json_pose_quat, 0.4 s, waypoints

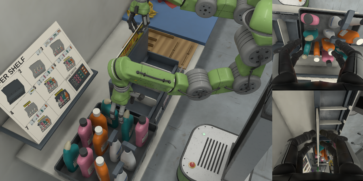R 614 -22 312, -2 27 -96, -100 -1 2, 10, tips 19 -13 146, 18 13 146, -18 14 146, -18 -12 146. L 474 412 273, 0 1 -100, -6 100 1, 90, tips 18 55 147, 18 -50 147, -18 -50 147, -18 50 147. Base. Camera 125 1020 1311, 26 -55 -79, -90 -43 0
{"right": {"position": [0.614, -0.022, 0.312], "rotation": [0.088, -0.704, 0.698, 0.101], "gripper": 0.010, "thumb": [0.019, -0.013, 0.146], "index": [0.018, 0.013, 0.146], "middle": [-0.018, 0.014, 0.146], "ring": [-0.018, -0.012, 0.146]}, "left": {"position": [0.474, 0.412, 0.273], "rotation": [0.001, 0.028, -1.000, -0.003], "gripper": 0.090, "thumb": [0.018, 0.055, 0.147], "index": [0.018, -0.050, 0.147], "middle": [-0.018, -0.050, 0.147], "ring": [-0.018, 0.050, 0.147]}, "base": [0.000, 0.000, 0.000]}

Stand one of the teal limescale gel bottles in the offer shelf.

{"right": {"position": [0.590, -0.065, 0.355], "rotation": [0.084, -0.682, 0.721, 0.090], "gripper": 0.050, "thumb": [0.019, -0.033, 0.146], "index": [0.018, 0.033, 0.147], "middle": [-0.018, 0.033, 0.146], "ring": [-0.018, -0.033, 0.146]}, "left": {"position": [0.478, 0.384, 0.223], "rotation": [-0.003, 0.038, -0.999, -0.001], "gripper": 0.062, "thumb": [0.018, 0.042, 0.147], "index": [0.018, -0.036, 0.147], "middle": [-0.018, -0.036, 0.147], "ring": [-0.018, 0.036, 0.147]}}
